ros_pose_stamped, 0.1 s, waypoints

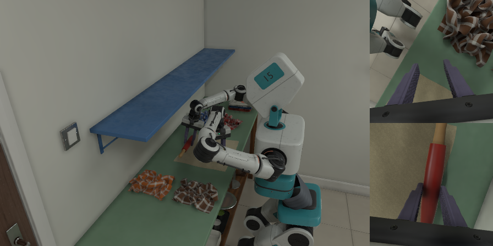R 581 -155 63, 21 1 -98, 98 2 21, 35. L 333 83 148, 0 0 -100, 74 67 0, 52. Base. Camera -15 1346 999, 34 -83 -44, -93 -36 -4
right_pose: {position: {x: 0.5811, y: -0.1548, z: 0.0628}, orientation: {x: 0.695, y: 0.711, z: 0.076, w: 0.074}}
right_gripper: {position: 0.0349}
left_pose: {position: {x: 0.3334, y: 0.0835, z: 0.1484}, orientation: {x: 0.407, y: 0.913, z: 0.001, w: 0.000}}
left_gripper: {position: 0.0517}
base: {forward: 0.0000, left: 0.0000, turn_left: 0.000}

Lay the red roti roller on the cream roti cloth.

right_pose: {position: {x: 0.5235, y: -0.1756, z: 0.0611}, orientation: {x: 0.700, y: 0.710, z: 0.055, w: 0.052}}
right_gripper: {position: 0.0000}
left_pose: {position: {x: 0.3300, y: 0.0657, z: 0.1341}, orientation: {x: 0.517, y: 0.856, z: 0.001, w: 0.000}}
left_gripper: {position: 0.0317}
base: {forward: 0.0000, left: -0.0001, turn_left: 0.000}
